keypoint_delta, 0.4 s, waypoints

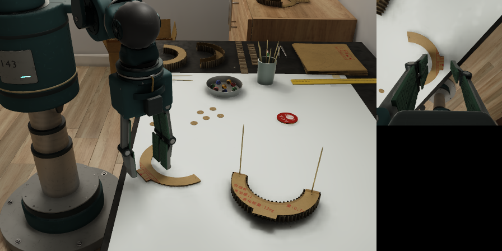R -92 545 704, 0 100 -1, -82 0 -57, 63. Camera 589, 0 54 84, 100 0 0

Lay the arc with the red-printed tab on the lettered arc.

R503508506499500501500501500
